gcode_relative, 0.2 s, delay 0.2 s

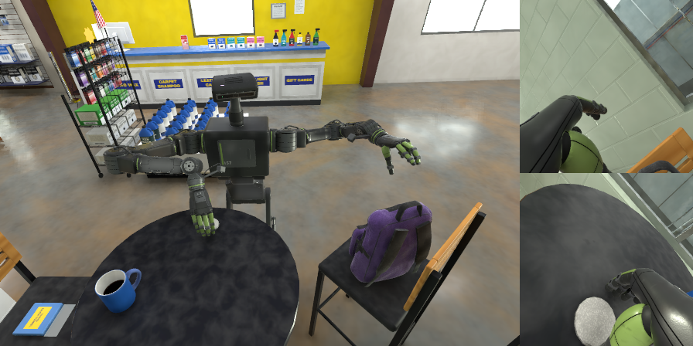R 404 -86 21, 1 0 -100, 94 35 0, 89, tips 15 -5 125, 21 99 125, 4 99 126, -12 100 122, -27 97 106. L 324 611 209, 71 28 -64, -60 -24 -77, 96, tips 15 12 123, 24 -106 124, 6 -106 125, -10 -40 66, -21 -39 60. Camera 1097 154 744, -81 -4 -58, -3 100 -4

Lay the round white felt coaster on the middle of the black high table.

T1 G91 G1 X-0.7 Y0.0 Z-2.7
T2 G91 G1 X-0.4 Y0.0 Z0.1
